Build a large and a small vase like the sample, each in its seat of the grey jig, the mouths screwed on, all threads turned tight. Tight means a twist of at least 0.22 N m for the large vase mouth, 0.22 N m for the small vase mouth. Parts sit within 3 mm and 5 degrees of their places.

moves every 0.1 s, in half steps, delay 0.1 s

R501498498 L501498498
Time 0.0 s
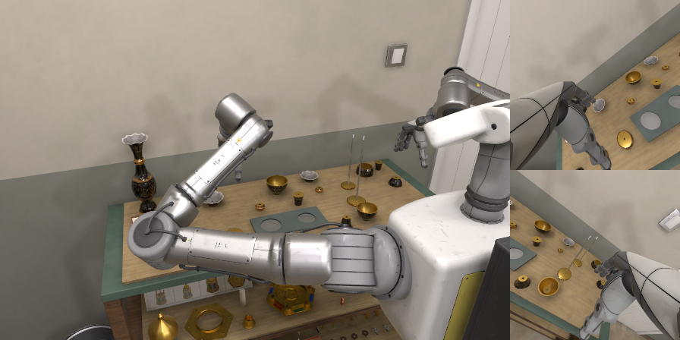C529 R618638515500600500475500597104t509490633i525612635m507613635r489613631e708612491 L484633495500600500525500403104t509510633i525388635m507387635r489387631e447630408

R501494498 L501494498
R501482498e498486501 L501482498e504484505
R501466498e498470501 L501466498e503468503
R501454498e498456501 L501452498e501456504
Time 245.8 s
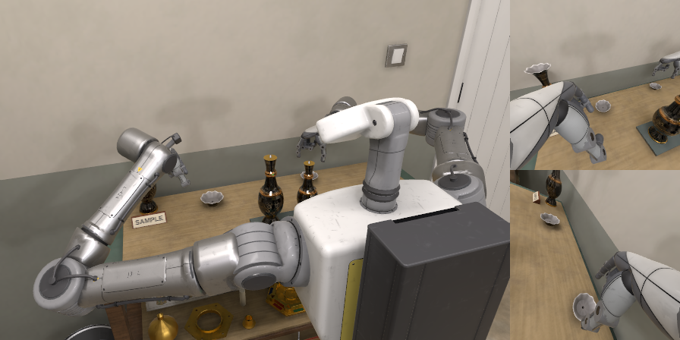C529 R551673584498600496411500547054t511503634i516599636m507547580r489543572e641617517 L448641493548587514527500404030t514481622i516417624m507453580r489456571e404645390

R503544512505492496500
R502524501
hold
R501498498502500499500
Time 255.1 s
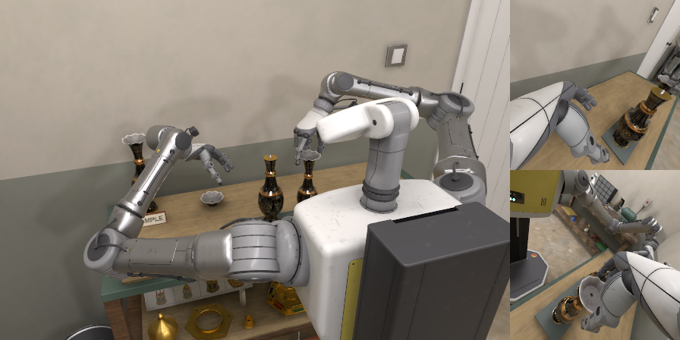C529 R541639520500600500419500441055t511503634i516599635m507547580r489543571e642604515 L475650516565573478480489403086t510500634i525398635m506398635r489456571e413654425

L570518559496530485500
L572518557496530485500
L571520555494530485500
L573520553494530485500
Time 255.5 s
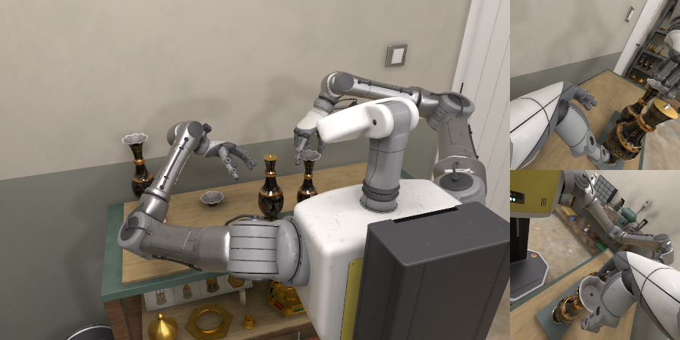C529 R541639520500600500419500441055t511503634i516599635m507547580r489543571e642604515 L490654528565564459456488411086t510500634i525398635m506398635r489456571e425657446

L576518552494532485500
L579518547494532485500
L582520540494530485500
L585522530494530485500
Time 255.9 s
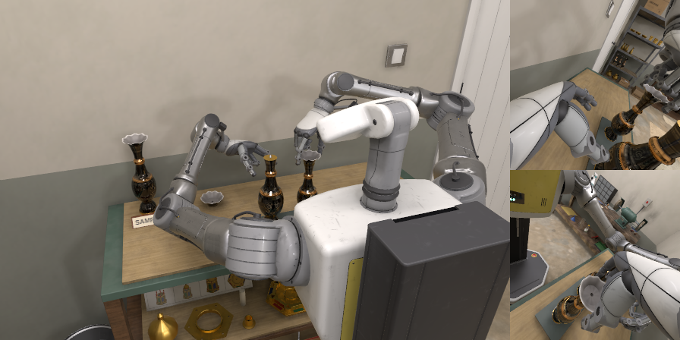C529 R541639520500600500419500441055t511503634i516599635m507547580r489543571e642604515 L507658539560553440434490425086t510500634i525398635m506398635r489456571e444655465

L586520520496530485500
L585522506496530485500
L582526488494530485500
L571526472494528487500
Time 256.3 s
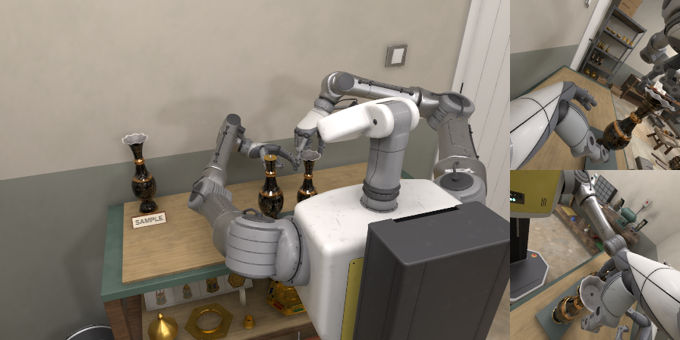C529 R541639520500600500419500441055t511503634i516599635m507547580r489543571e642604515 L525663542550543424418496443086t510500634i525398635m506398635r489456571e465651479

L551522459497522490500
L533520454498514494500e502524491
L524520450e474534480
L521520449e470544473
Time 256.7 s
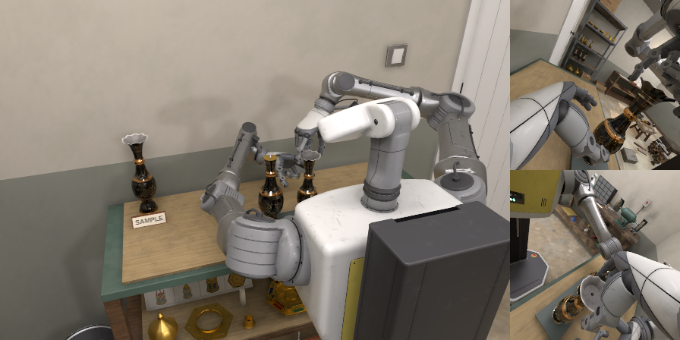C529 R541639520500600500419500441055t511503634i516599635m507547580r489543571e642604515 L535668533540538417410500456086t510500634i525398635m506398635r489456571e474655480

L521520449
L519516455
L515514463
L510508475
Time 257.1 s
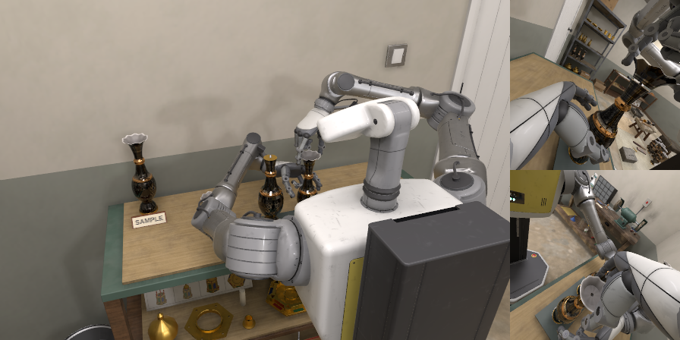C529 R541639520500600500419500441055t511503634i516599635m507547580r489543571e642604515 L540673523540538417410500456086t510500634i525398635m506398635r489456571e467665474

hold
L501500496
hold
L499498496
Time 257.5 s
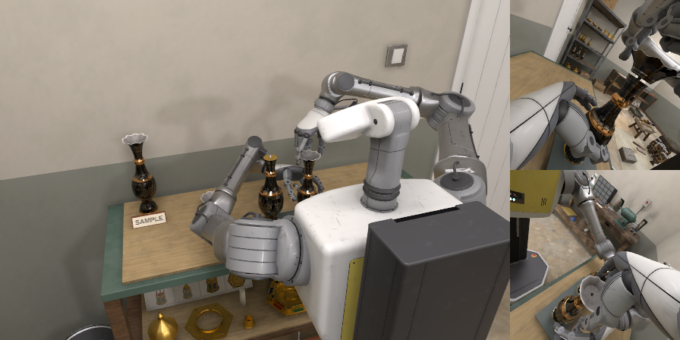C529 R541639520500600500419500441055t511503634i516599635m507547580r489543571e642604515 L541674521541538417410500456086t510500634i525398635m506398635r489456571e466668472

Lt501497500i500504500m500504500
Lt501495500i500506500m500505500
Lt501495500i500506500m500505500
Lt501495500i500506500m500505500
Lt501495500i500506500m500505500
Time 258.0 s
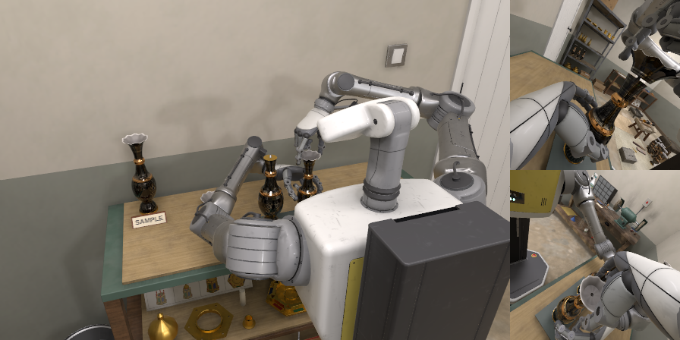C529 R541639520500600500419500441055t511503634i516599635m507547580r489543571e642604515 L541674521541538417410500456076t511496634i525404635m506403635r489456571e466668472

Lt501495500i500506500m500505500
Lt500500501i500505500m500505500
Lt500501500i500505500m501505500
Li500505500m501500500
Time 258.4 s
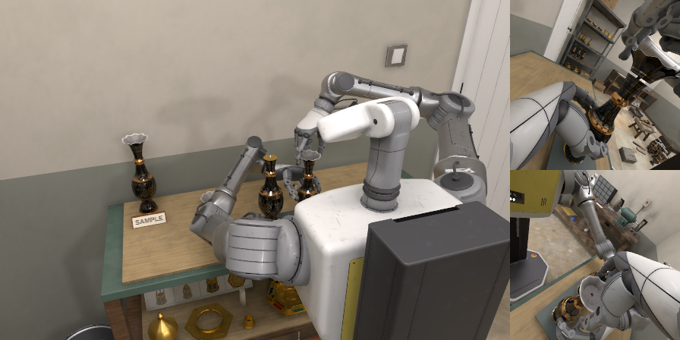C529 R541639520500600500419500441055t511503634i516599635m507547580r489543571e642604515 L541674521541538417410500456067t512492634i525411635m506409635r489456571e466668472

Lt500501499i500505500m500499500
Lt500501500i500501500
Lt500491501i500503500m500505500r500500499
Lt501481500i500507500m500510499r500500497
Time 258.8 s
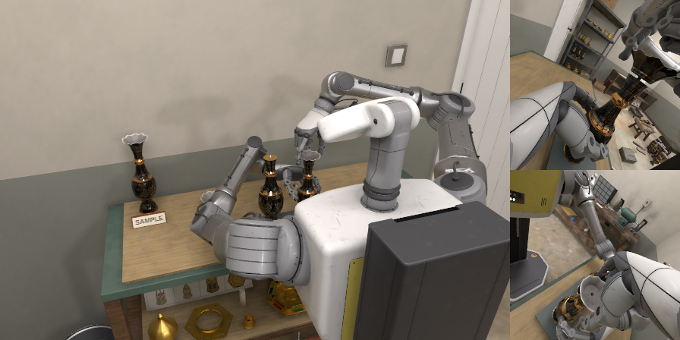C529 R541639520500600500419500441055t511503634i516599635m507547580r489543571e642604515 L541674521541538417410500456067t511495634i525415635m507409635r489456571e466668472

Lt501475498i499511499m500512498
Lt501476497i499512498r500500497
Lt501476497i499513498m500513497r500500497
Lt501476497r500500497
Lt501476497r500500497
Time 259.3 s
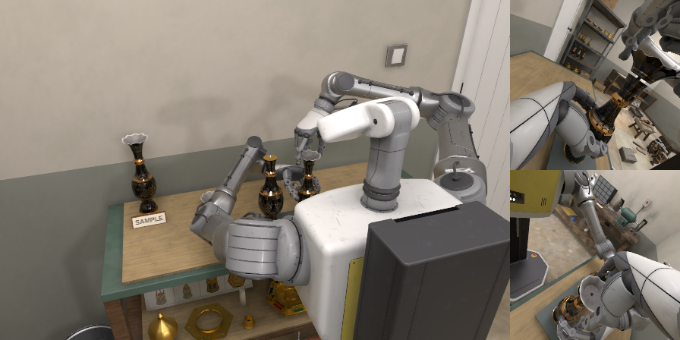C529 R541639520500600500419500441055t511503634i516599635m507547580r489543571e642604515 L541674521541538417410500456062t512491634i526416635m507411635r489456566e466668472

L499500498t501476497m499512498r500499497
Lt501476497r500499497
Lt501476498r500499497
Lt501476498
Lt501476498r500499498
L499502498t501475498
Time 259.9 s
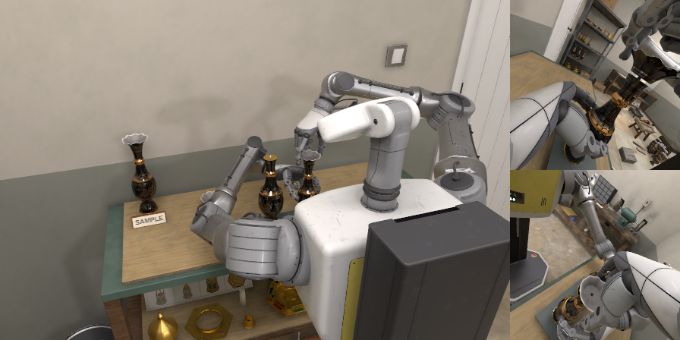C529 R541639520500600500419500441055t511503634i516599635m507547580r489543571e642604515 L541674521541538417410500456062t512492634i526416635m507412635r489455561e466668472

L499504496t501475498r499499499
L499506496t501475497
Lt501475497
L499508498t501476497
Lt501476498
Lt501475498
Lt501475498
Lt501475498
Lt501475498
R499498498500482500500t500501500i500499500 Lt501475497
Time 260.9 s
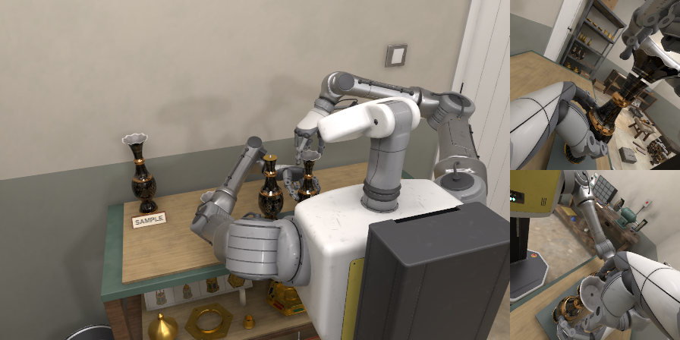C529 R541639519500600500419500441055t511503634i516599635m507547580r489543571e642604515 L541674521541538417410500456062t512492634i526416635m507412635r488454560e467668472

R500498500500448500500 Lt501475497
R500498500499424498500t500504500i500496500e425514523 Lt502475497
R500500500499416498500t501507500i500493500 Lt502475498
R499498498499432498500t501510500i500490500 Lt502475498
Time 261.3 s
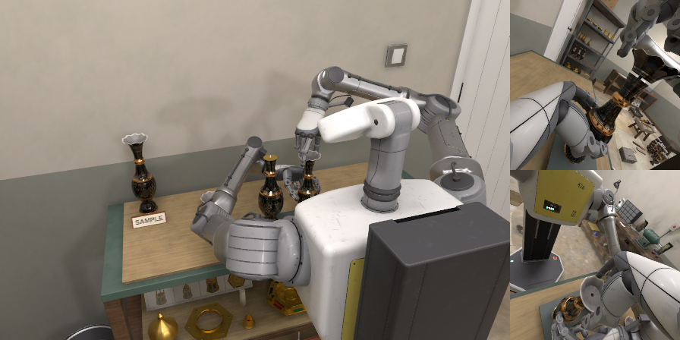C529 R542639520500600500449500414051t511505634i516597635m507547580r489543571e634606518 L541674521541538417410500456062t512491634i527416635m507412635r488454560e467668472

R499498498499462498500t502511500i500490500 Lt502476498
R499498498502486499500t502510500i500494500 Lt502476498
Rt500504500 Lt502475498
Rt500508500i501490500m500500497r500500497 Lt502475498
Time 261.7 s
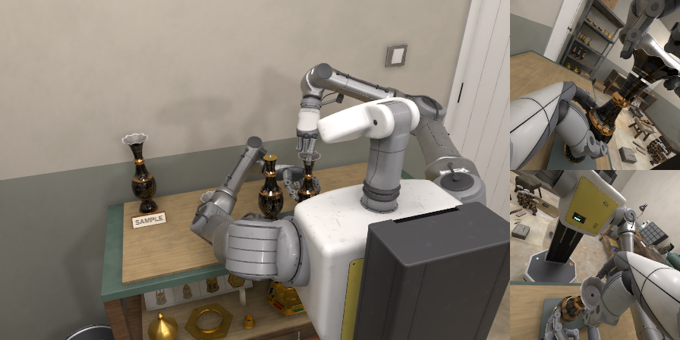C529 R542639520499600500472500404039t512513634i516589635m507547580r489543571e625608520 L541674521541538417410500456062t512492634i527416635m507412635r488454560e467668472

Rt500513499i501486499 Lt502475498
Rt500513499m500500496r500500497 Lt502475498
Rt500515499i501486499m500500497r500500497 Lt502475498
Rt500515499m500500497r500500497 Lt502475498i497512498
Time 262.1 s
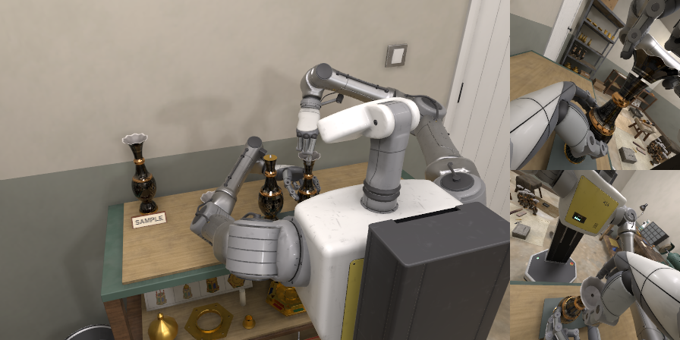C529 R542639520500600500472500404038t512513634i516587635m507547576r489543568e625608520 L541674521541538417410500456062t512492634i527416635m507412635r488454560e466668472

R498496499t500515499m500500497r500500497 Lt502475498
Rt500515499m500500497r500501497 Lt502475497
Rt500515499m500500497r500501497 Lt502475497
Rt500515499m500500497r500501497 Lt502475497
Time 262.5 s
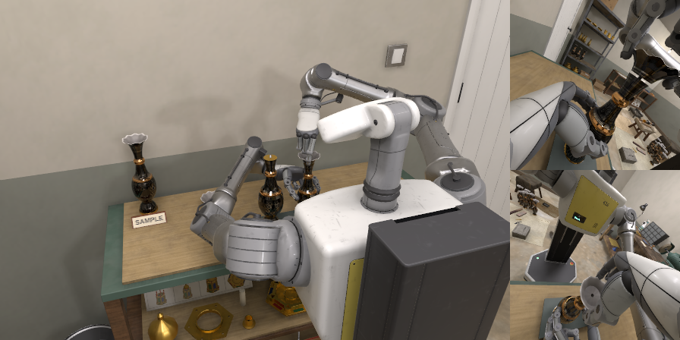C529 R541639520500600500472500404038t512513634i516587635m507547572r489544564e624608520 L541674521541538417410500456062t512492634i526416635m507412635r488454560e466668472

Rt501515499m500500497r500501498 Lt502475498
Rt501515499m500501497 Lt502475498
R498500499500502500500t501515499r500501499 Lt502475498
R498506499499510498500t501515498r500502499 Lt502475498m500512498
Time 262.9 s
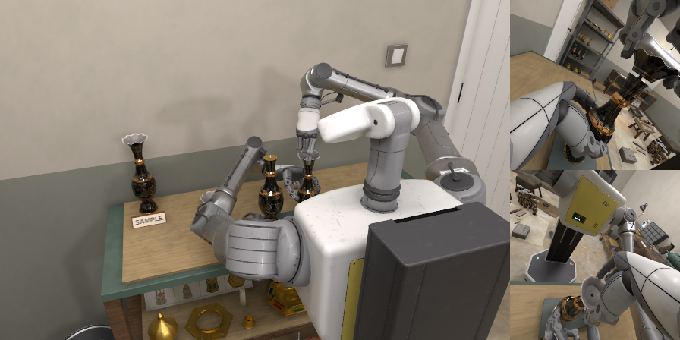C529 R541639520500600501471500404038t512513634i517587635m507548568r489545561e624608520 L541674521541538417410500456062t512492634i526416635m507412635r488454560e466668472

R499508498499546498500t501515498 Lt502475498
R499504496500586500500t501515498i501487498e580488482 Lt502476498
R501500498501606502500t500512499i501487498 Lt502476498i498513498
R501498498501608502500t500511499i501487498e596464463 Lt502476498
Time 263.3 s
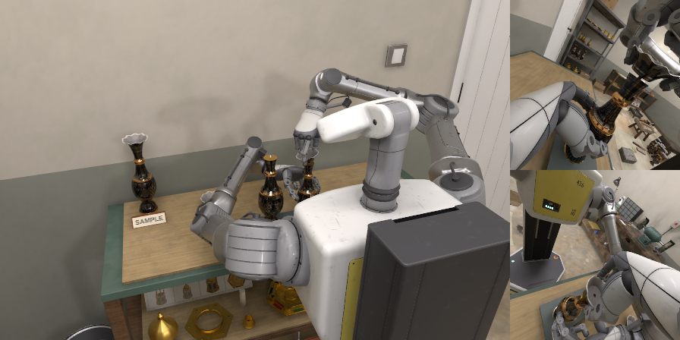C529 R541640520502600500434501425029t514520633i517581635m507548568r489547560e633607518 L541674521541538417410500456062t512491634i526416635m508412635r488454560e467668472

R499498498501608504500t500512499 Lt502476498
R499498498501608504500t500512498 Lt502475497
R499498496501608504500t500512498 Lt502476498
R497498497502608501500t500512498 Lt502476498
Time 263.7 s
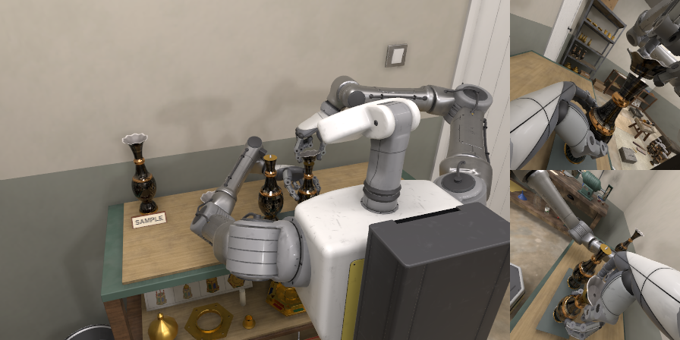C529 R541640520501600499400501506028t514520633i517581635m507548568r489547560e652595508 L541674521541538417410500456062t512491634i526416635m508412635r488454560e466668472

R497498497502608501500t499511499 Lt502476498
R497500497502608501500t499511499 Lt502476498
R496500499502608501500t499511499 Lt502476498
R496500499502608501500t499512499 Lt502476498
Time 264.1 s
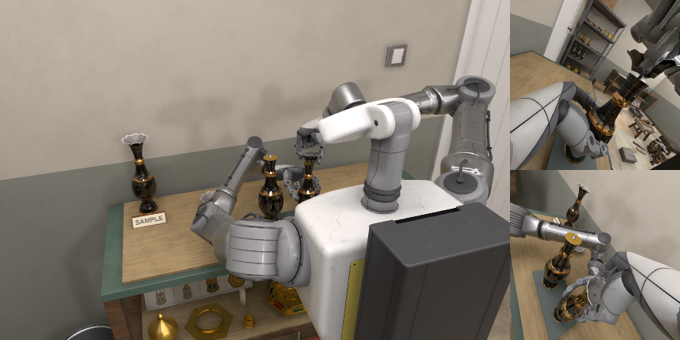C529 R541640519500600499436501576029t514520633i517581635m507548568r489547560e646590509 L541674521541538417410500456062t512491634i526416635m508412635r488454560e467668472

R498500499502608499500t499512499 Lt502476498
R498498501503600497500t499509499i500491499e398458514 Lt502476498
R498496501503566497500t500503500i500497500 Lt502476498
R499496498503530497500t500500499i500500501 Lt502476498
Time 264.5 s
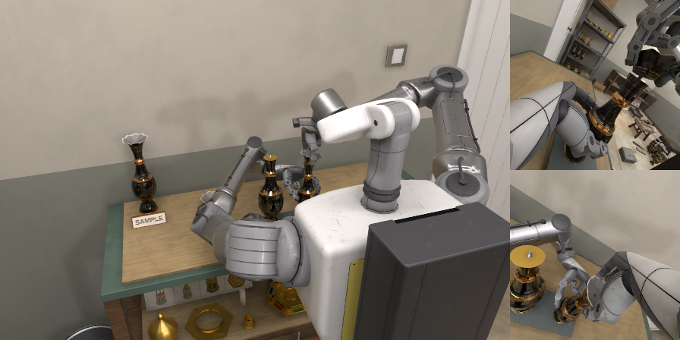C529 R540640520499600499494501600029t514520634i517582635m507548568r489547560e632584512 L541674521541538417410500456062t512491634i526416635m508411635r488454560e467668472

R501496498501512498500t500499500i501500500 Lt503476498
R501496498499498498500i500500499 Lt503476498
R499496498500458500500t500499500i500500499 Lt503476498
R499496498500416500500t500498500i500502500 Lt503476498
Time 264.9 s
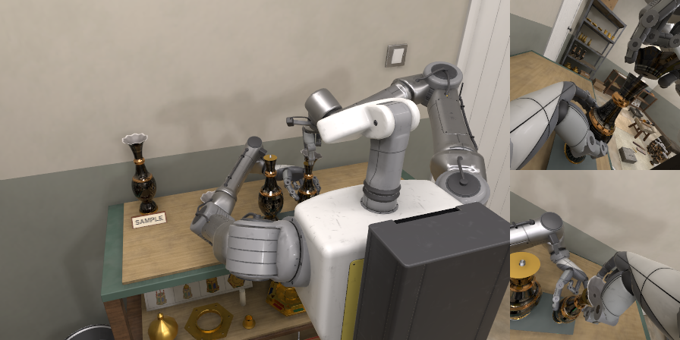C529 R540640520500600499490501599032t513517633i517584635m507548568r489547560e631583512 L540674521541538417410500456062t512491634i526415635m508411635r488454560e467668472

R503496497500396500500t499493500i500507501m500499503r500499503e598540487 Lt503476498m499512498
R503496497501392502500t498490501i499511501m500499507r500497506 Lt503476498
R501496498499390502500t498488500i499512500m500498508r500497507 Lt503476498
R502498499499390502500t499492500m500500507r500498507 Lt503476498
